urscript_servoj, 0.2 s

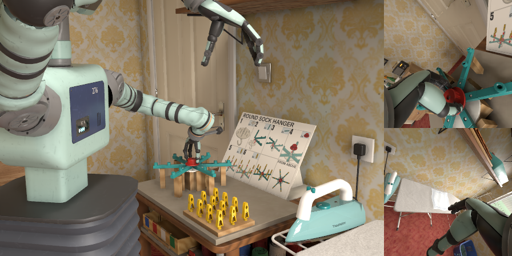R joints 121 69 -78 107 -119 103 -147, 452 -147 538, 0 0 -100, 100 0 0, 81, tips 13 -10 103, 18 89 104, 3 90 105. L joints -15 74 0 110 105 -142 -159, 222 565 130, 0 0 -100, 66 -75 0, 40, tips 17 -13 105, 18 -66 105, 3 -66 105. Torso joints 335. Base. Camera 533 -905 567, -20 96 -20, 98 20 -3
servoj([2.1071, 1.2085, -1.3573, 1.8690, -2.0756, 1.7907, -2.5593]) # right
rq_move(0) # right
set_thumb([0.013, -0.010, 0.103]) # right
set_index([0.018, 0.089, 0.104]) # right
set_middle([0.003, 0.090, 0.105]) # right
servoj([-0.2634, 1.2917, -0.0029, 1.9233, 1.8338, -2.4820, -2.7805]) # left
rq_move(128) # left
set_thumb([0.017, -0.013, 0.105]) # left
set_index([0.018, -0.066, 0.105]) # left
set_middle([0.003, -0.066, 0.105]) # left
set_torso([0.335])
set_base([0.000, 0.000, 0.0000])

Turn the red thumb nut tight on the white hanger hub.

servoj([2.1066, 1.2001, -1.3596, 1.8609, -2.0771, 1.7901, -2.5599]) # right
servoj([-0.1502, 1.3854, -0.1445, 1.8052, 2.0472, -2.4506, -2.5408]) # left
rq_move(108) # left
set_thumb([0.012, -0.009, 0.105]) # left
set_index([0.018, -0.069, 0.105]) # left
set_middle([0.003, -0.068, 0.105]) # left
set_base([0.000, 0.000, -0.0002])
